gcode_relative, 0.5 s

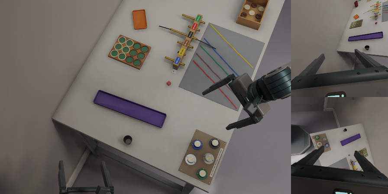R 498 -205 359, 39 29 -87, 92 -21 34, 128. L 726 222 296, 74 -39 -55, -65 -64 -41, 128. Base. Camera 407 215 1406, 27 -26 -93, -75 -66 -3

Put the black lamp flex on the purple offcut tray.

T1 G91 G1 X-0.1 Y-0.8 Z-0.1
T2 G91 G1 X-0.1 Y-0.8 Z0.2
